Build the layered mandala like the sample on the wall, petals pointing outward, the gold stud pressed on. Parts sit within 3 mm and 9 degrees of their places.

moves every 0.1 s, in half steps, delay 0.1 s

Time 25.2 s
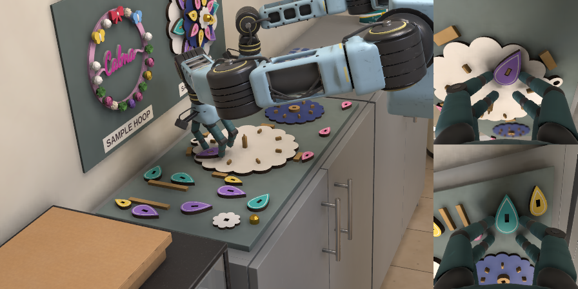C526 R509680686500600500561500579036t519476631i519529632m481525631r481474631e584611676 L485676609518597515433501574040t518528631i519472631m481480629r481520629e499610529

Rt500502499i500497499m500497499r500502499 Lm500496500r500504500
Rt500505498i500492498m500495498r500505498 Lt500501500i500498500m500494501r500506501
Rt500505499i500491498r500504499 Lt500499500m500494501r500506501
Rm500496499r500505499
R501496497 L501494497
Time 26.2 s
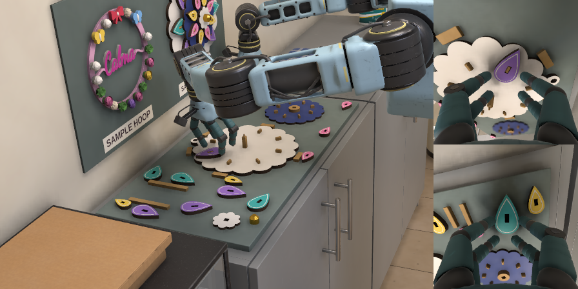C526 R509675685500600500562500579035t519477631i519528631m481517630r481481630e585609677 L484673609518597515432501573046t518531631i519469631m481470630r481530631e498609527

R500482411500556500500 L443482468506454484500
R499490373500580500500 L432490461507444482500
R498496345500598500500 L426494457510440483500
R499498331500608500500 L425496456510438483500
R498500330500612500500 L425498456513440484500
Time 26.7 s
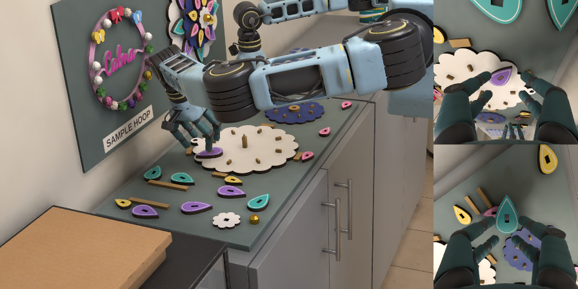C526 R509672668500600501587500549035t519477631i519528631m481518630r481480630e585610677 L473670603522594525414507550046t518531631i519469631m481469631r481531631e497609522

R497500332500614500500 L427498455515440485500
R497502343498610501500t500504499i500493499m500499500r500501500 L429500456516442487500
R497506358498600501500 L437504459515448489500
R499506394498576501500 L452504468512460493500
R500504433498550501500 L470504480507474497500
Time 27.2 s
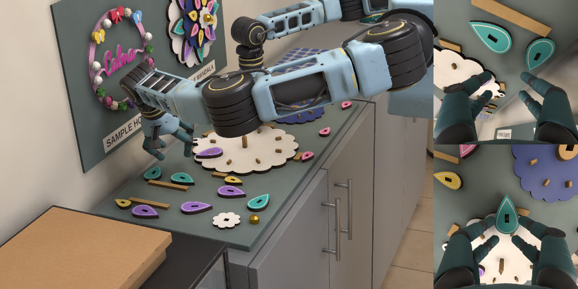C526 R508673633500600501595501470035t519477631i519528631m481517630r481481630e574615668 L457670594517588544401514509046t518531631i519469631m481469631r481531631e497612511

R502502464 L487502490
L497500497
hold
hold
hold
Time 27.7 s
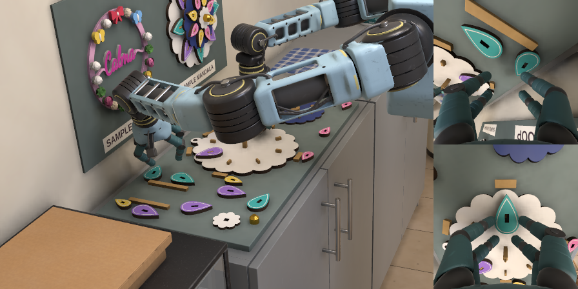C526 R508674626500600500589500455035t519477631i519528631m481517630r481481630e573616666 L454670593514587547401515501046t518531631i519469631m481469631r481531631e497612510

hold
hold
R503500503
hold
R503500503
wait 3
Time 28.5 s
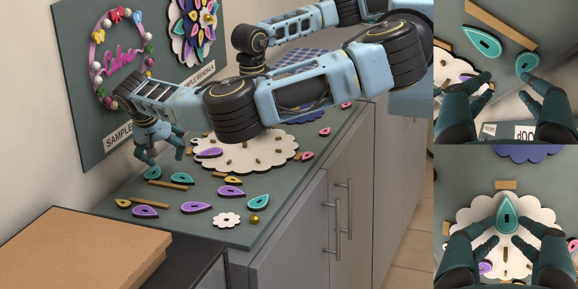C526 R508674627500600500589500455035t519477631i519528631m481517630r481481630e573616667 L454670592514587547401515501046t518531631i519469631m481469631r481531631e497612510

R501500502500502500500 L502500499
R499504503501504497500 L504504500
R499508503 L504510500
R499512503 L504514500
R501514502 L502518499
R502516499 L503518501
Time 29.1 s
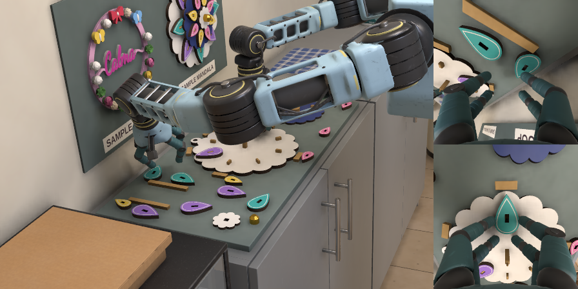C526 R507676627501600501588499453035t519477631i519528631m481517630r481481630e573616666 L454673593514587547401515501046t518531631i519469631m481469631r481531631e498613510

R502514499 L504516500
R502510499t500502500i500495499m500501500r500499500 L504512500
Rt500501500i500498500m500501500r500499500
Rt500499500i500501500 L502502499
Rt500497500i500503500m500503500r500497500
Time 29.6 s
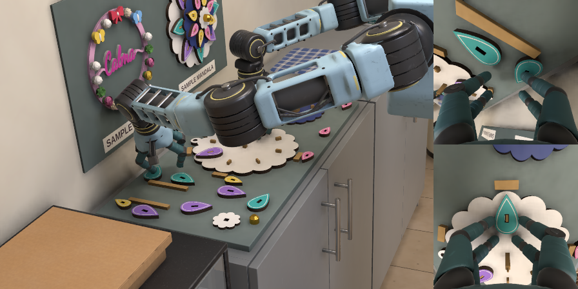C526 R507677627501600501588500453036t519476631i519528631m481518630r481480630e573617665 L454675593514587547401515501046t518531631i519469631m481469631r481531631e498614511

Rt500495500i500505500m500505500r500495500
Rt500494500i500506500m500510501r500492501
Rt500494500m500509501r500492501
Rt500495500i500502500m500507501 Lt500501501
Rt500498500i500499500m500504501r500495501
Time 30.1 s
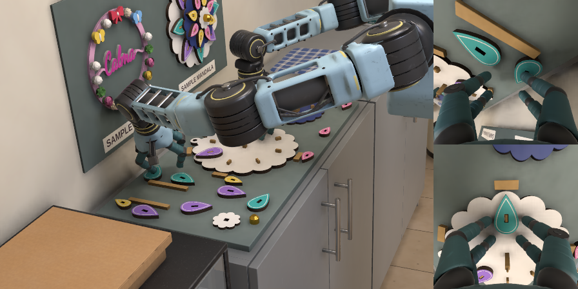C526 R507678627501600501588500453049t519469631i519534631m481527631r481473631e573617665 L454675593514587547401515501045t518531631i519469631m481469631r481531631e498614511

R503490501t500501500i500496500r500495501 L508498503
R503476501t500502500 L514500507
R504448505m500501500 L526500515
R509424511m500501500r500499500 L535500520e498496501
R523420534r500501500 L542500523
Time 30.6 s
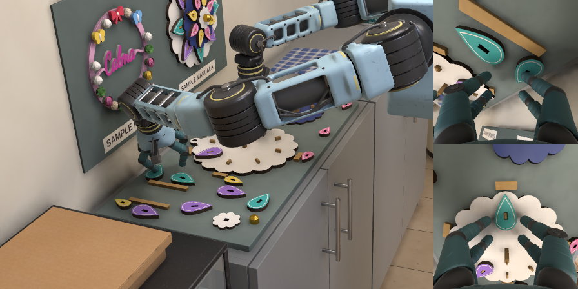C526 R507671628501600501588500453044t519470631i519531631m481530631r481469632e573614667 L457675594514587547401515501047t518532632i519469631m481469631r481531631e498614510

R538432555 L542500523t501500500
R552456578 L542500523
R562478591498500501500 L540500522
R565494592 L532502519
R561502587 L523500514501500497500t500498500
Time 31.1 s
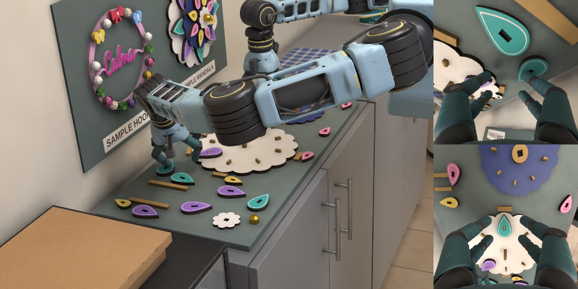C526 R516662640500600500588500453044t519470631i519531631m481530631r481470632e582611675 L463675599513587547401514501048t519533631i519469631m481469631r481531631e498613509

R547506565 L516498508
R531506543 L508492503t500497499
L503480501497502499500
R508500508 L497470499494504502500
L492470497487510505500t499501500
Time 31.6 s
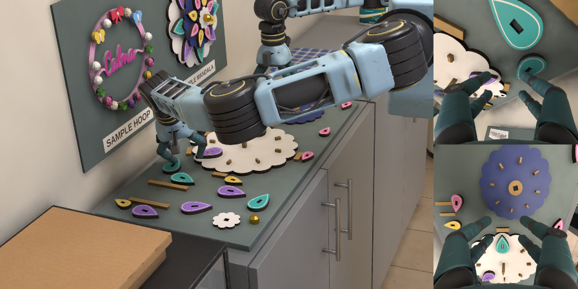C526 R523663651500600500588500453044t519470631i519531631m481530631r481470632e594610681 L465672600514588546401515502045t519530631i519469631m481469631r481531631e497612510

L486478497478518509500
L477488497468526516500
L473498498463530520500
L472508496463532524500
L476516495464530524500
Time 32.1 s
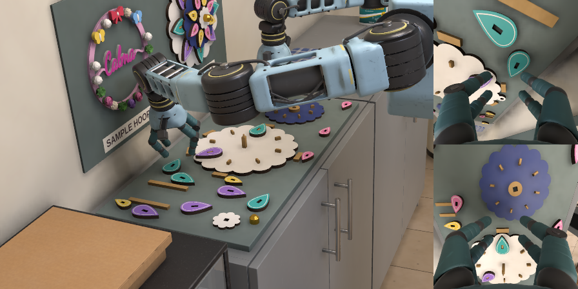C526 R523663652500600500588500453044t519470631i519531631m481530631r481470632e594610681 L461671599511596525402507516046t518531631i519469631m481469631r481531631e497607522

L482518494474524520500
L490514496482516514500
hold
L498504496
L501502497499502503500
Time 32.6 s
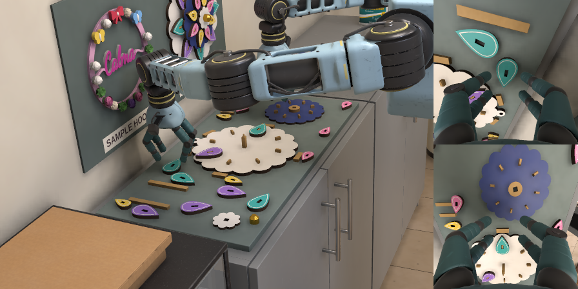C526 R523663652500600500588500453044t519470631i519531631m481530631r481470632e594610681 L458674598504599512404501527046t518531631i519469631m481469631r481531631e498606529

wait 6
R501498497
hold
hold
L505496496501494497500
L508494492501484497500
L515490483503462492500
